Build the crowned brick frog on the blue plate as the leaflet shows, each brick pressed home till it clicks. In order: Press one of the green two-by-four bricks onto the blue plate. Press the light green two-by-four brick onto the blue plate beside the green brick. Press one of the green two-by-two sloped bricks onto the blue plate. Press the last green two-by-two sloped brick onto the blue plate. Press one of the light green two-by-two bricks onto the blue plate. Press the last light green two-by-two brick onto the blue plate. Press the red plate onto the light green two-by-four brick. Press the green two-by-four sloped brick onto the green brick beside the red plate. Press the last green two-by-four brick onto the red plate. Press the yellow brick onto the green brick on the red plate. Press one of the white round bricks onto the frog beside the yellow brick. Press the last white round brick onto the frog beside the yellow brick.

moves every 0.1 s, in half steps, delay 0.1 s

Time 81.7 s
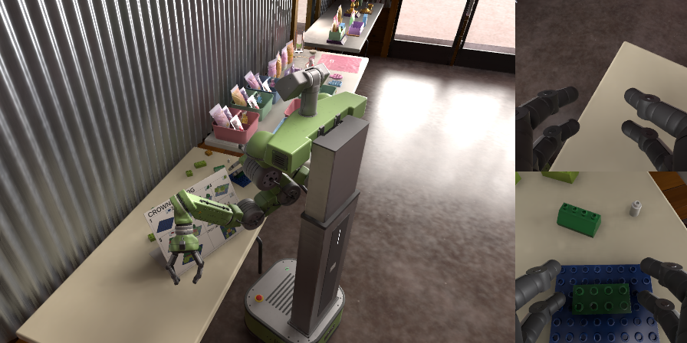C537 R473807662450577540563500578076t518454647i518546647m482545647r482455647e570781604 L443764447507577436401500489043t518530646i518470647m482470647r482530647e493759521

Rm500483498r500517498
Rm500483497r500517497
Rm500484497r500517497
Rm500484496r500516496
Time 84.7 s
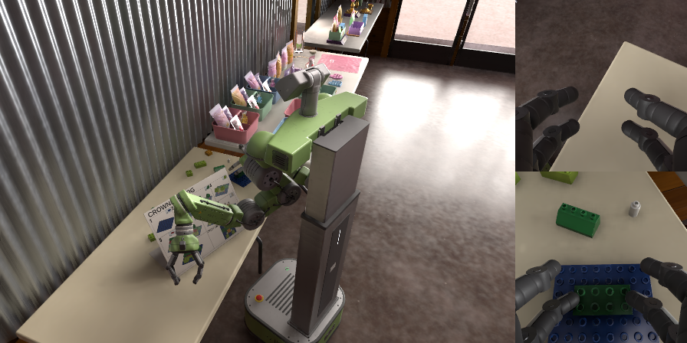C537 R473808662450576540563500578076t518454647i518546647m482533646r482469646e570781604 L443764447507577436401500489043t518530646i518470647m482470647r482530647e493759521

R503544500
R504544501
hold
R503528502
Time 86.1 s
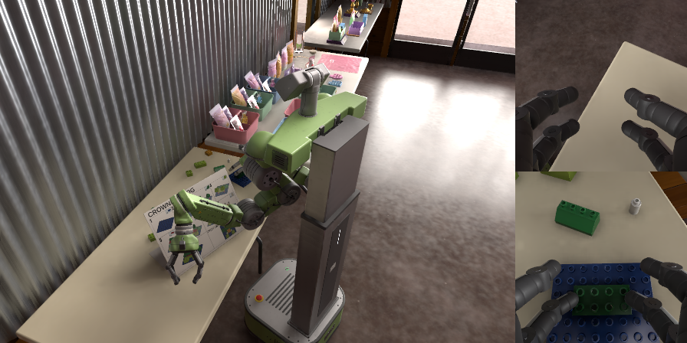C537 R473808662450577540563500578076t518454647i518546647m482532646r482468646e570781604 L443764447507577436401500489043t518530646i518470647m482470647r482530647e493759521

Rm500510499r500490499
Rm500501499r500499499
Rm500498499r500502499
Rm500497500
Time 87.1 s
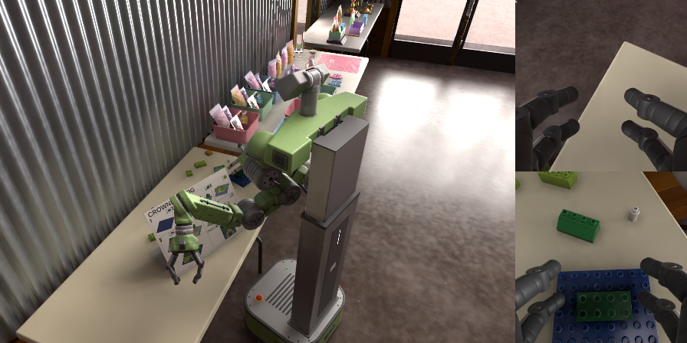C537 R470805663451577541565500576076t518454647i518546647m482546646r482453646e567780605 L443764447507577436401500489043t518530646i518470647m482470647r482530647e493759521

R406486533500518500500
R401492533500518500500
R401494533500518500500
R405494531500518500500
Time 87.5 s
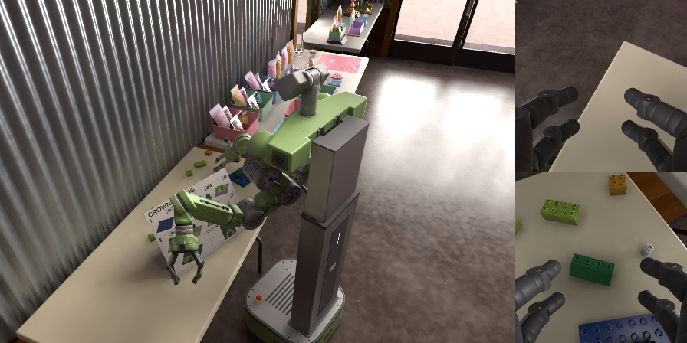C537 R451802670457578546573500568076t518454647i518546647m482546646r482453646e546777613 L443764447507577436401500489043t518530646i518470647m482470647r482530647e493759521

R411496529499516502500
R418496527499514502500
R427496525502514501500
R435496524502512501500
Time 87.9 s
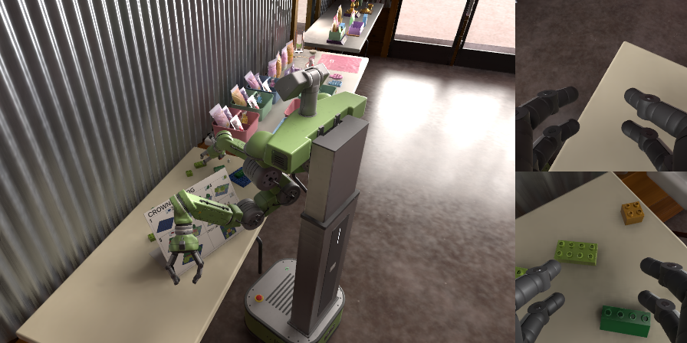C537 R432801676464578551581500558076t518454647i518546647m482546646r482453646e526769620 L443764447507577436401500489043t518530646i518470647m482470647r482530647e493759521

R446496520500510503500
R454496515499508502500
R462498514500506500500
R469498512502506501500
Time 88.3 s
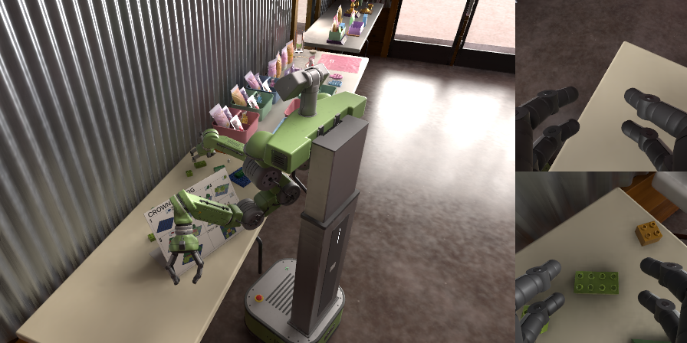C537 R419801681468578554586500551076t518454647i518546647m482546646r482453646e512761623 L443764447507577436401500489043t518530646i518470647m482470647r482530647e493759521

R480498507
R486498505499502502500
R495498504
hold
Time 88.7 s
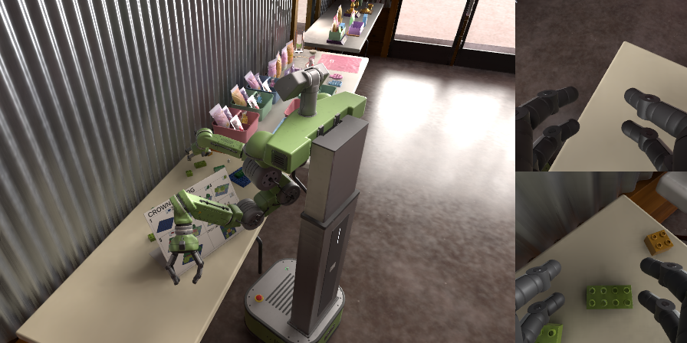C537 R414800683470578555587500549076t518454647i518546647m482546646r482453646e506756625 L443764447507577436401500489043t518530646i518470647m482470647r482530647e493759521

hold
hold
hold
R512514507500502500500
R520530513
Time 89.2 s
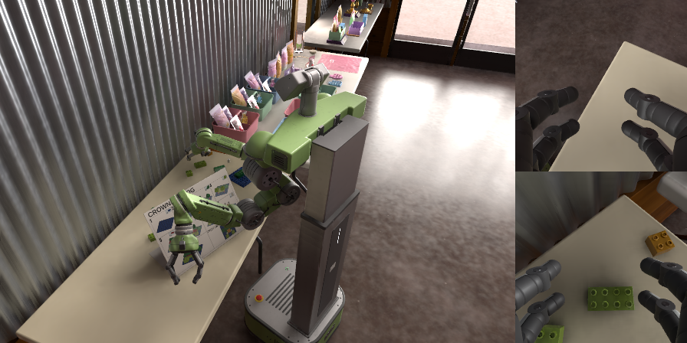C537 R413800683469578555587500549076t518454647i518546647m482546646r482453646e506756625 L443764447507577436401500489043t518530646i518470647m482470647r482530647e493759521

R517538510
R508534503
R503528500
R501518498
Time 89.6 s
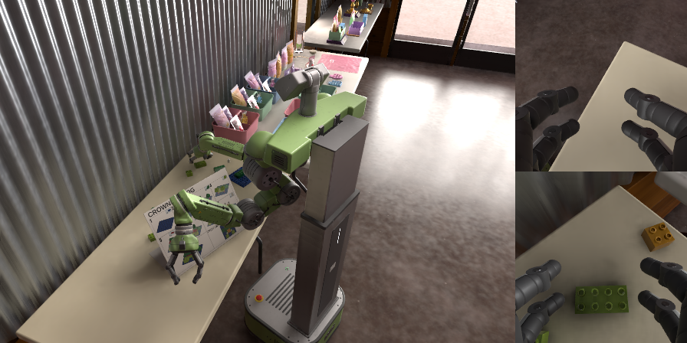C537 R416809685470578555588500548076t518454647i518546647m482546646r482453646e508760625 L443764447507577436401500489043t518530646i518470647m482470647r482530647e493759521

R501506498
R503502500
hold
hold
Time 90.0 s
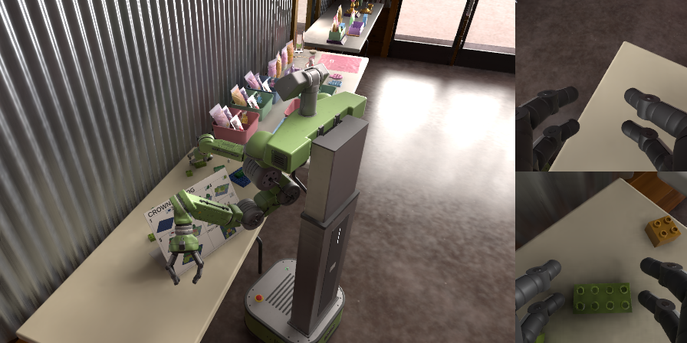C537 R416810684470578555588500548076t518454647i518546647m482546646r482453646e508760625 L443764447507577436401500489043t518530646i518470647m482470647r482530647e493759521

hold
hold
R503496500
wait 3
Rm500486500r500514500
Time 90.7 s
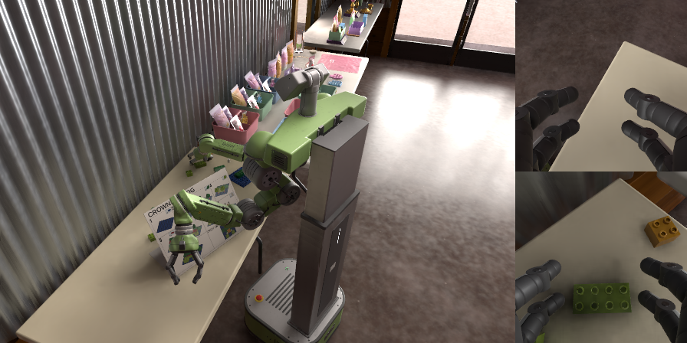C537 R416810684470578555588500548076t518454647i518546647m482546646r482453646e508760625 L443764447507577436401500489043t518530646i518470647m482470647r482530647e493759521

Rm500491503r500509503
Rm500483498r500517498
Rm500483497r500517497
Rm500483497r500517497
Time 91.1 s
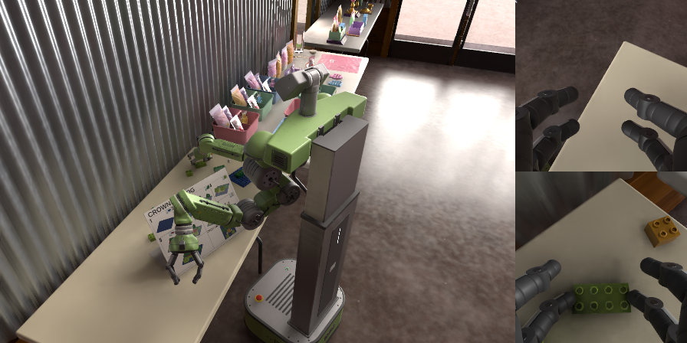C537 R416810684470578555588500548076t518454647i518546647m482532647r482468646e508760625 L443764447507577436401500489043t518530646i518470647m482470647r482530647e493759521

Rm500484496r500516496
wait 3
R516482495500496500500
R531464488500494500500
R550452480502490501500
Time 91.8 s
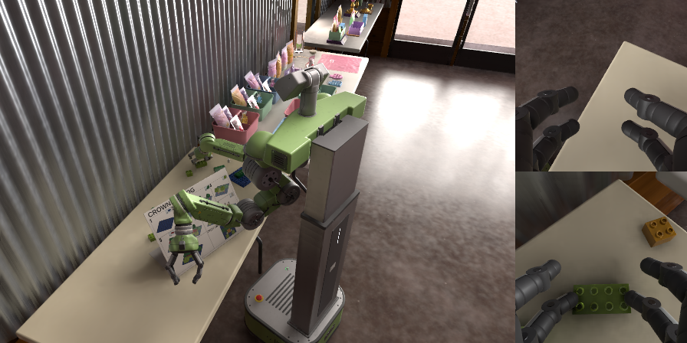C537 R418808684469578554587500549076t518454647i518546647m482532647r482468647e509761625 L443764447507577436401500489043t518530646i518470647m482470647r482530647e493759521

R567450473502488501500
R584464467500486500500e579542477
R593480462498484499500e586546474
R599490461498484499500
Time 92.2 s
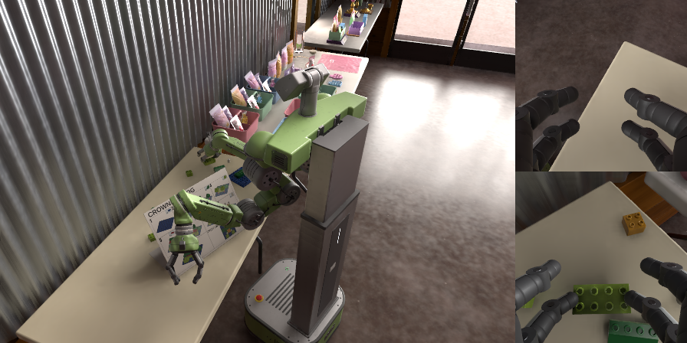C537 R433799677463577552582500557076t518454647i518546647m482532647r482468647e524768621 L443764447507577436401500489043t518530646i518470647m482470647r482530647e493759521

R597492463500486500500
R596496461500486500500
R593496462501486498500
R586496464500486497500
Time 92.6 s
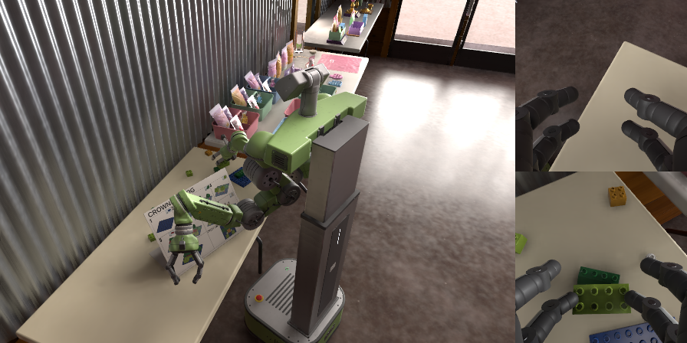C537 R453798669458577547575500566076t518454647i518546647m482532647r482468647e544776614 L443764447507577436401500489043t518530646i518470647m482470647r482530647e493759520

R579500467498488499500
R571500471500490500500
R565502476500490500500
R555504479498492499500
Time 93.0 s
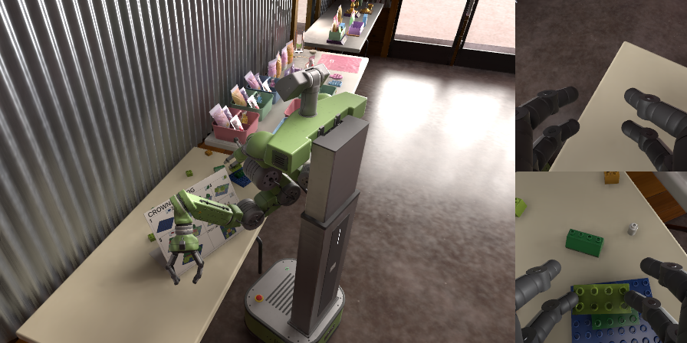C537 R469798662454577544569500573076t518454647i518546647m482532647r482468647e562778607 L443764447507577436401500489043t518530646i518470647m482470647r482530647e493759521

R546508482498494499500
R536510485500494500500
R531512488500494500500
R523510492
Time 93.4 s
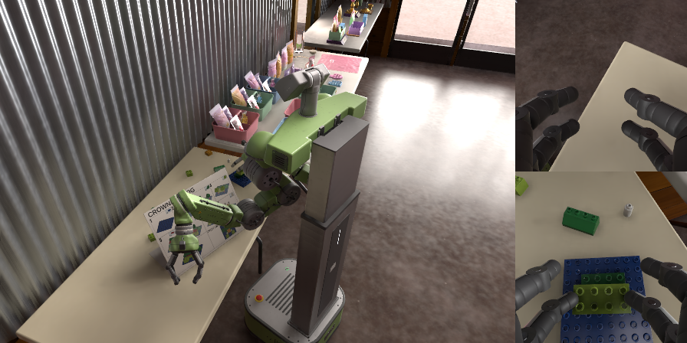C537 R477799658452577541565500576076t518454647i518546647m482532647r482468647e573778603 L443764447507577436401500489043t518530646i518470647m482470647r482530647e493759521

R516506495500498500500
R507502498
hold
hold
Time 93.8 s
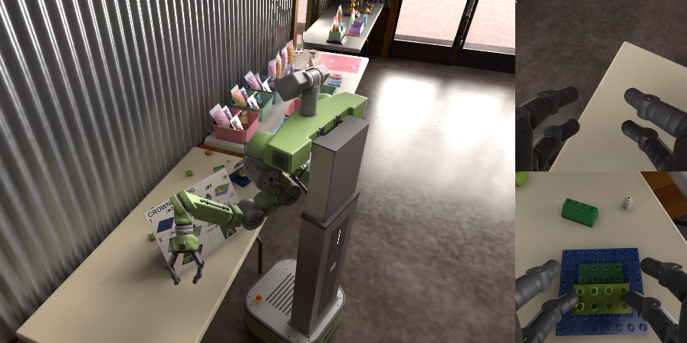C537 R480801657451577540564500577076t518454647i518546647m482532647r482468647e576778601 L443764447507577436401500489043t518530646i518470647m482470647r482530647e493759521

hold
hold
R502500501
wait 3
R500516500
R498530499500498500500
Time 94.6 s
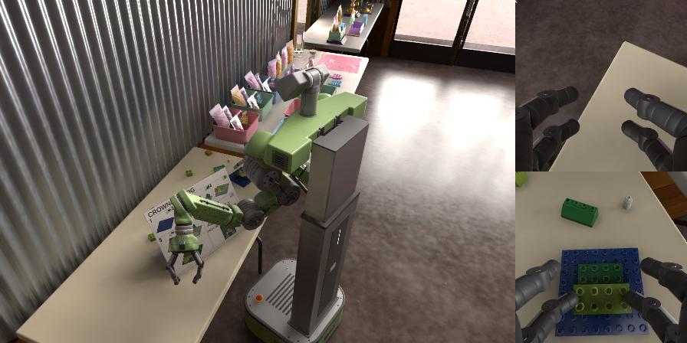C537 R480801657451577540564500577076t518454647i518546647m482532647r482468647e576778601 L443764447507577436401500489043t518530646i518470647m482470647r482530647e493759521

R498530499
R499520502
R500514503
R502512501
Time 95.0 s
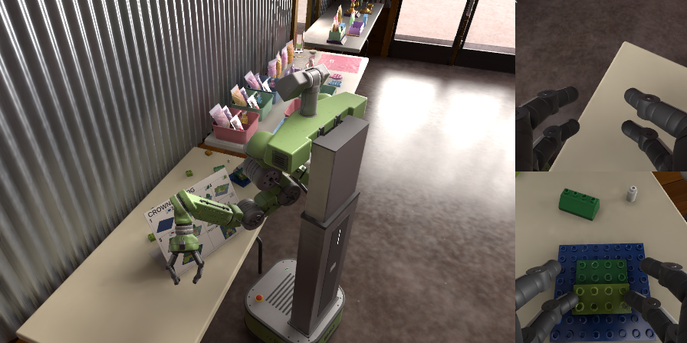C537 R479807657451577540563500578076t518454647i518546647m482532647r482468647e577779600 L443764447507577436401500489043t518530646i518470647m482470647r482530647e493759521

hold
hold
R502510501
R502516501
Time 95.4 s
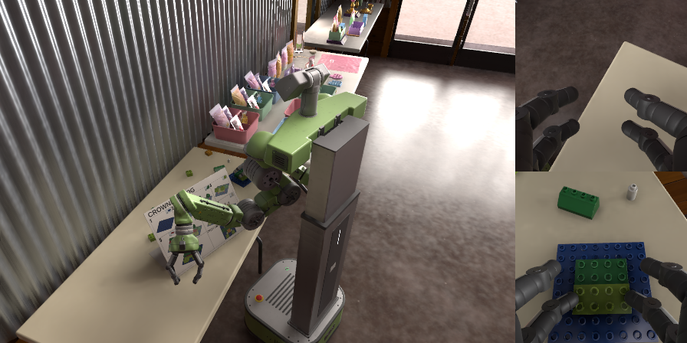C537 R479808657450577540563500578076t518454647i518546647m482532647r482468646e577780600 L443764447507577436401500489043t518530646i518470647m482470647r482530647e493759521

R503522500
R503530500
R503538500
R503546500
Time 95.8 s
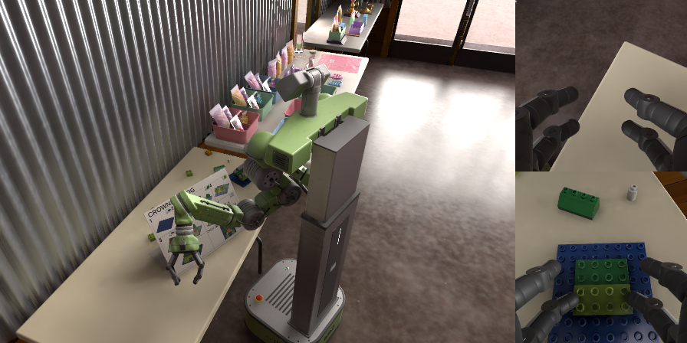C537 R479809657450576540563500578076t518454647i518546647m482533646r482469645e578780600 L443764447507577436401500489043t518530646i518470647m482470647r482530647e493759521

R502544501
R504540501
R504530501
R504518501
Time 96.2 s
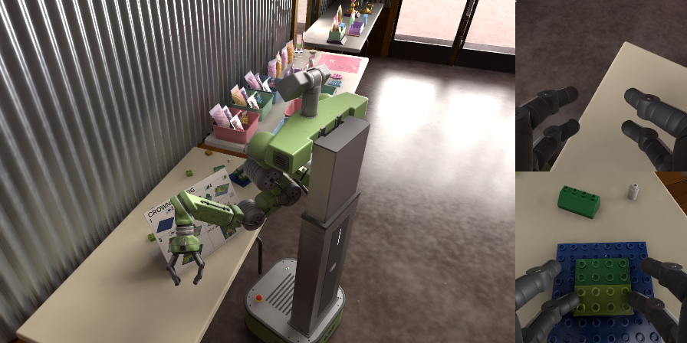C537 R479809657450576541563500578076t518454647i518546647m482534645r482469645e578780600 L443764446507577437401500489043t518530646i518470647m482470647r482530647e493759521

R504508501
R504500501
hold
R503500500
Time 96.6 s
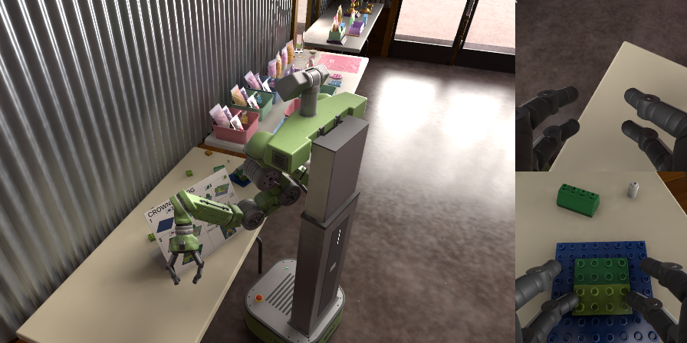C537 R479809657451578540563500578076t518454647i518546647m482532646r482468646e577780600 L443764447507577436401500489043t518530646i518470647m482470647r482530647e493759521

hold
Rr500517496
Rm500509500r500491500
Rm500517501r500483501
hold
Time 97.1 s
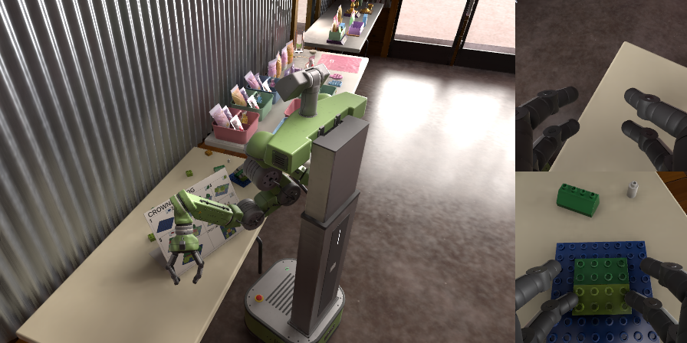C537 R479809657451577540563500578076t518454647i518546647m482534646r482466646e578780600 L443764447507577436401500489043t518530646i518470647m482470647r482530647e493759520

Rm500515499r500486499
Rm500503499r500497499
Rm500498500r500502500
hold
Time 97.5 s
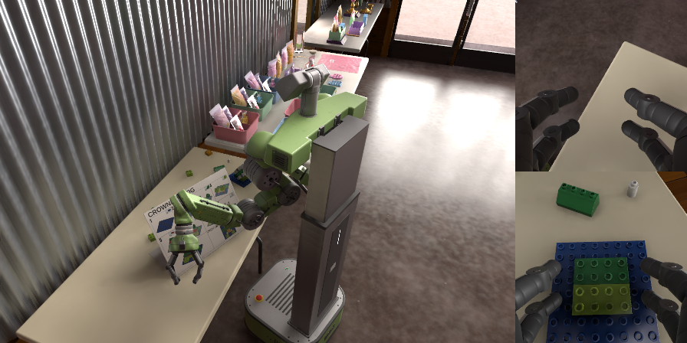C537 R479809657451577540563500578076t518454647i518546647m482550646r482450646e578780600 L443764447507577436401500489043t518530646i518470647m482470647r482530647e493759521

hold
hold
Rm500499500r500501500
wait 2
R499484494500492500500i500499500
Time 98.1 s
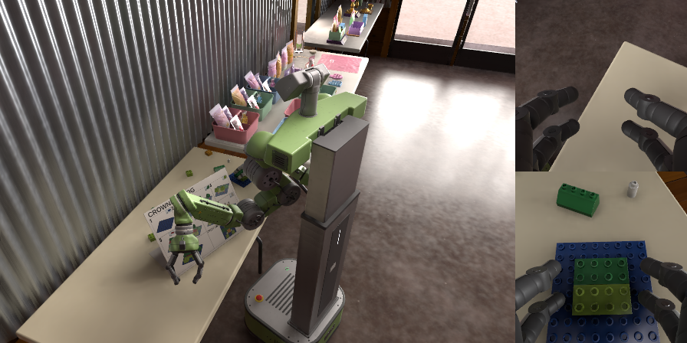C537 R479809657451577540563500578076t518454647i518546647m482546647r482454647e578780600 L443764447507577436401500489043t518530646i518470647m482470647r482530647e493759521

R496470485500484500500t500507500i500489500m500489500r500511500
R495470474500474497500t500501500i500498500m500498500r500502500
R492478464500466497500t500505500i500493500m500493500r500507500
R489484457498464499500t500500499i500502500m500502500r500498500e498500499
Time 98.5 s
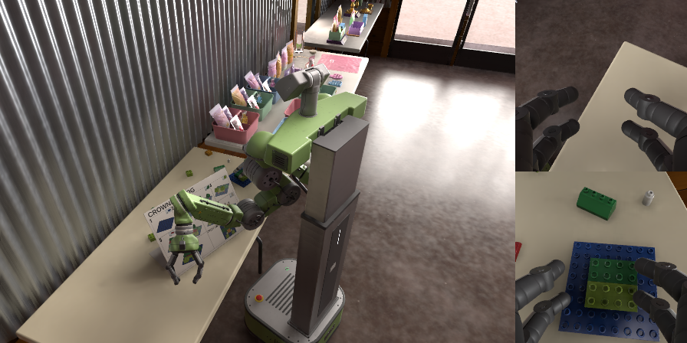C537 R478804652446578532551499586067t518457647i518541647m482541647r482459647e578779600 L443764447507577436401500489043t518530646i518470647m482470647r482530647e493759521

R491492456498464499500e497502500
R492496454500462497500t500499500e497500500
R492498454500462497500e497498500
R493498452498462499500e496498502
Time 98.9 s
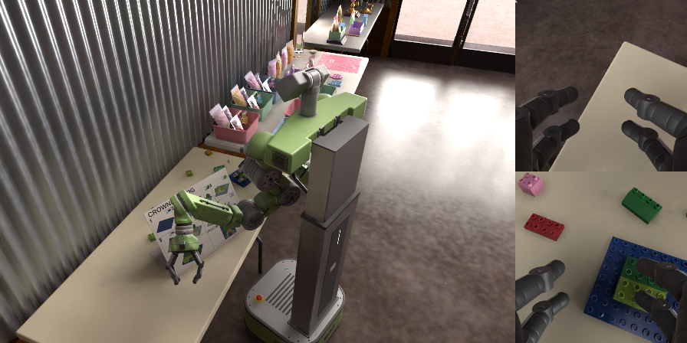C537 R476802642441579517526499597068t518458646i518542647m482542647r482458647e578779600 L443764447507577436401500489043t518530646i518470647m482470647r482530647e493759520

R496498452497462498500e496498502
R499498454498462499500e496496502
R502500454498462499500e497498500
R505500454500462500500
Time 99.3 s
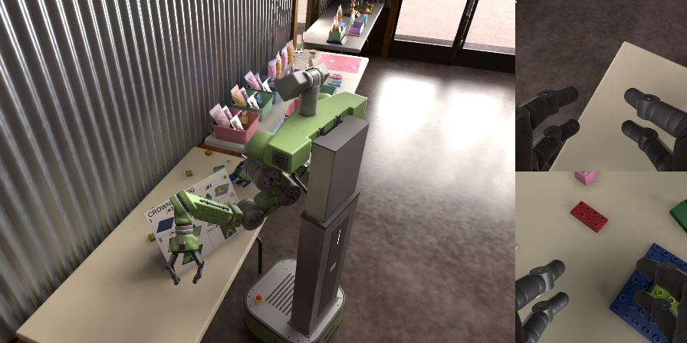C537 R475802630440580497495499600068t518458647i518542647m482542647r482458647e577778600 L443764447507577436401500489043t518530646i518470647m482470647r482530647e493759520

R507498453500462500500
R512498454498462499500
R515498456498462499500
R518498456499464502500
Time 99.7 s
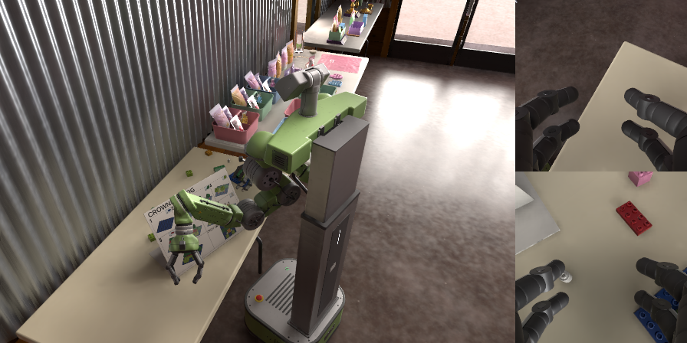C537 R476801621443580483470499596068t518458647i518542647m482542647r482458647e578778600 L443764447507577436401500489043t518530646i518470647m482470647r482530647e493759520

R521498458499464502500
R525498459498462499500
R527498460498462499500
R530500463498462499500
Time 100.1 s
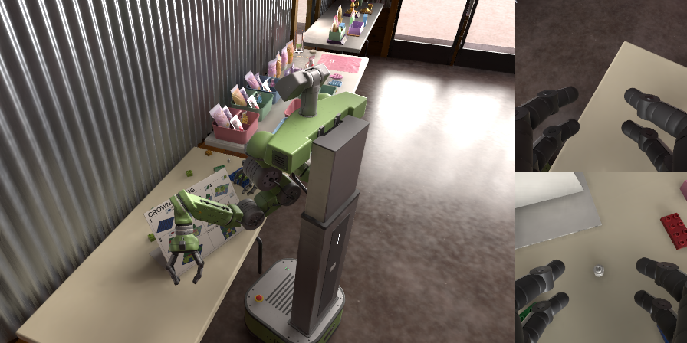C537 R482801610450580466443499582068t518458647i518542647m482542647r482458647e578776600 L443764447507577436401500489043t518530646i518470647m482470647r482530647e493759520

R531500465500462500500
R531498468500464500500
R531498468498466499500
R531500471498468499500
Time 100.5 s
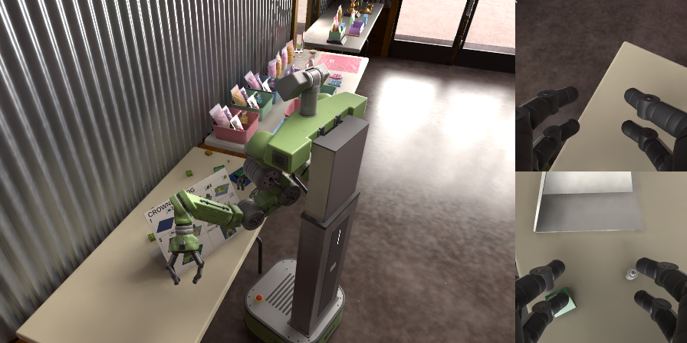C537 R488801603460580456425499566068t518458647i518542647m482542647r482458647e579775599 L443764447507577436401500489043t518530646i518470647m482470647r482530647e493759520

R529500474500470500500
R527498477500472500500
R524498481498476499500e498496503
R520500483498478499500e498500503
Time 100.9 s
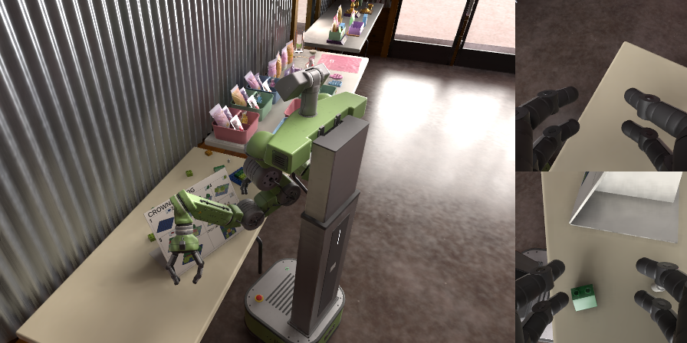C537 R494801598470580448413499548068t518458647i518542647m482542647r482458647e580773599 L443764447507577436401500489043t518530646i518470647m482470647r482530647e493759520

R518500486500482500500
R516498489500484500500
R516500489500486500500
R512500491500488500500
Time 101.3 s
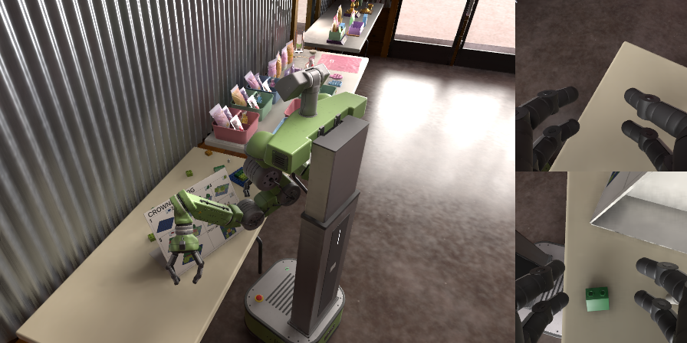C537 R498801594478580444406499535068t518458647i518542647m482542647r482458647e580772600 L443764447507577436401500489043t518530646i518470647m482470647r482530647e493759520

R509500494500492500500
R505500496498496499500
hold
hold
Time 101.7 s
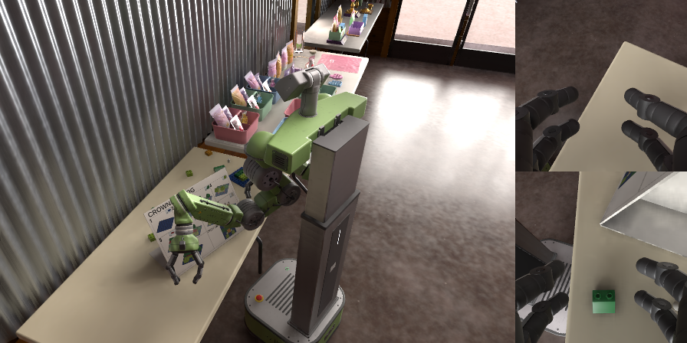C537 R499801593481580443405500532068t518458647i518542647m482542647r482458647e580771600 L443764447507577436401500489043t518530646i518470647m482470647r482530647e493759520

hold
R499516504t500506500i500494500m500495500r500506500
R498532509500502500500t500511500i500489500m500489500r500511500
R498538506t500511500i500489500m500488500r500511500
R500536503t500508499i500488498m500488498r500512498
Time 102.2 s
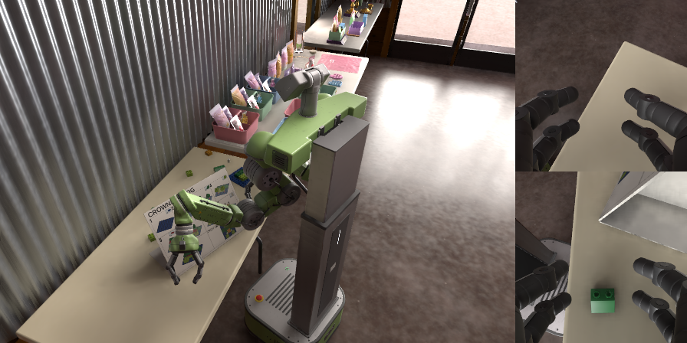C537 R499804594480580443405500532057t518464647i518537647m482538647r482463647e579773600 L443764447507577436401500489043t518530646i518470647m482470647r482530647e493759520

R502528501t500501500i500498500m500499500r500501500
R503518500t500505499i500494499m500493499r500506499
R501508498t500500501i500502501m500501501r500499501
R500502500t500499500
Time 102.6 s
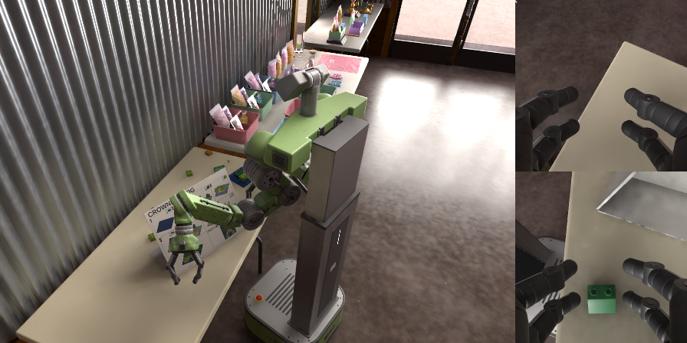C537 R499810594480580443405500533042t518471646i518528646m482529646r482471646e580775599 L443764447507577436401500489043t518530646i518470647m482470647r482530647e493759520

hold
Rt500499500i500501500
Rm500490500r500510500
Rm500486498r500514498
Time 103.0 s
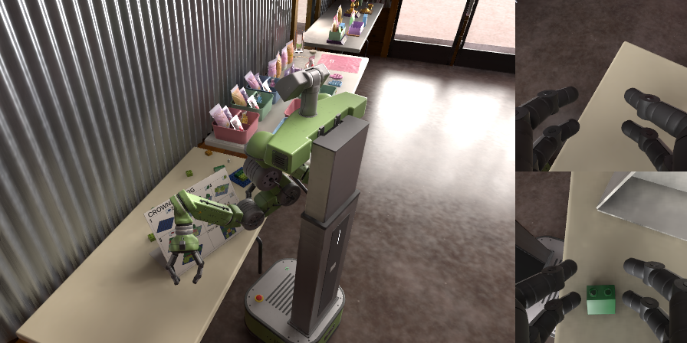C537 R499810594480580443405500533044t518470646i518530647m482529647r482471647e580775599 L443764447507577436401500489043t518530646i518470647m482470647r482530647e493759520

Rm500484495r500516495
Rm500484494r500516494
Rm500485494r500515494
Rm500485494r500515494
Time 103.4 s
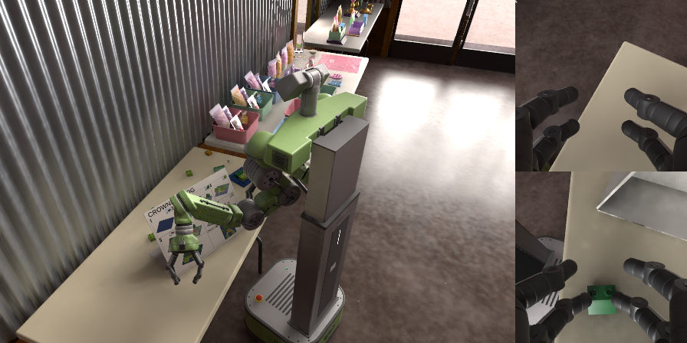C537 R499810594480580443405500533044t518470647i518530647m482518645r482482645e580775599 L443764447507577436401500489043t518530646i518470647m482470647r482530647e493759520

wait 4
R487484508500502500500
R468466516500504500500
R447456528500508500500
R431456536500510500500
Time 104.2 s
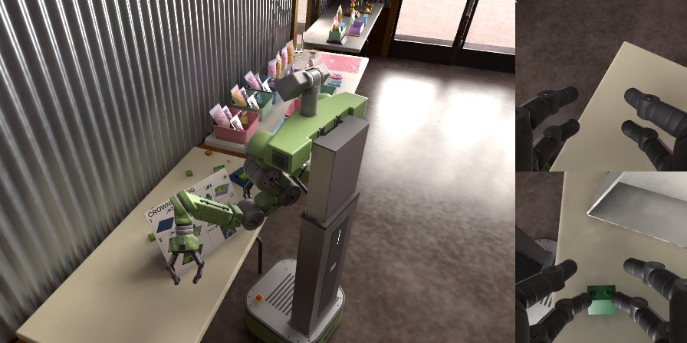C537 R494806596479580443406500535044t518470647i518530647m482518645r482482645e577774601 L443764447507577436401500489043t518530646i518470647m482470647r482530647e493759520

R418466544502510501500e421494536
R412478552502510501500e416498540
R410488561502512501500e415498541 Le498500499
R416492570502512501500e421494543
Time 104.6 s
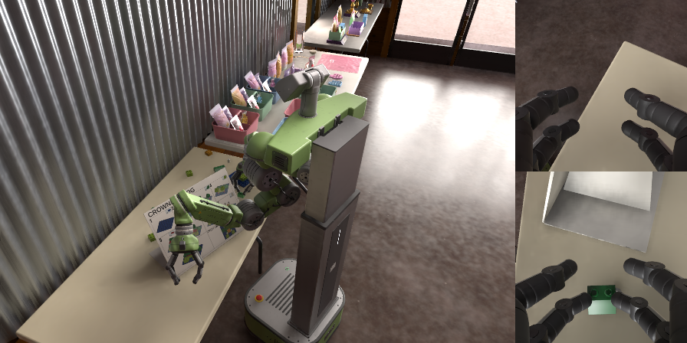C537 R476800606475580445409500541044t518470647i518530647m482518645r482482645e560773608 L443764447507577436401500489043t518530646i518470647m482470647r482530647e493759520

R429496579500512500500e429492545 Le500498500
R445496588500512503500
R467496598500512503500
R493496604502512501500
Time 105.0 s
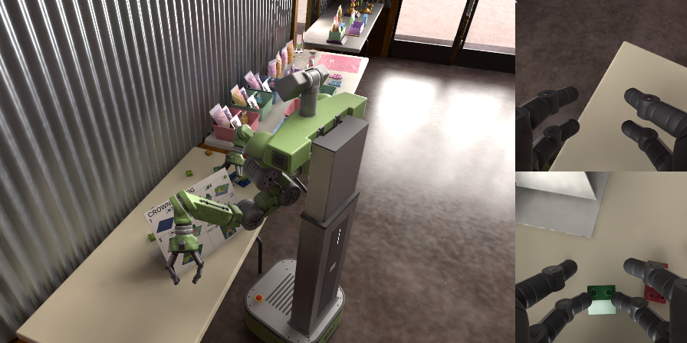C537 R461799624471580447412500548044t518470647i518530647m482518645r482482645e544770618 L443764447507577436401500489043t518530646i518470647m482470647r482530647e493759520

R519496606502512501500
R538498600502512501500
R546498589502512501500
R549498578503510500500
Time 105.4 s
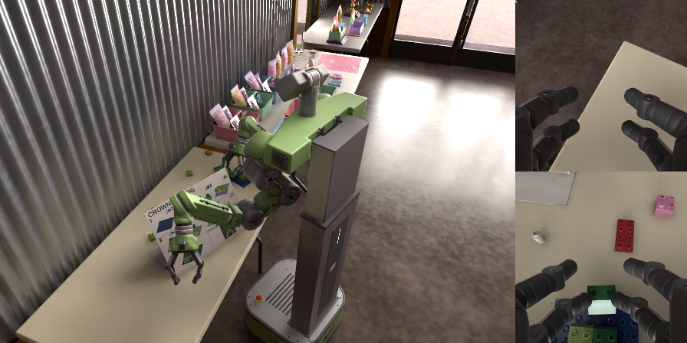C537 R465798646466579449417500556044t518470647i518530647m482518645r482482645e542767627 L443764447507577436401500489043t518530646i518470647m482470647r482530647e493759520

R547500567503508500500
R543502559500508500500e513498520
R539506549500506500500e511502516
R533508542501506498500e510500513
